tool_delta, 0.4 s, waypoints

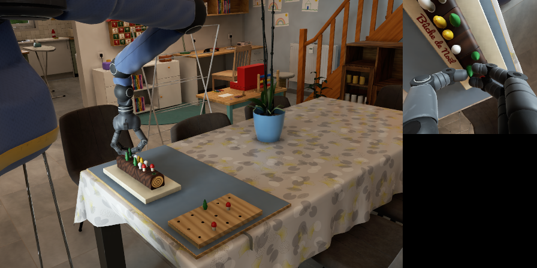R -325 565 1388, -2 100 -1, -100 -2 -8, 3, tips 0 -15 158, 15 12 161, -15 8 159. Camera 670, -1 34 94, 100 4 0

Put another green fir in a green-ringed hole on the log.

R500500505500500500497t500502499i500495498m500500500
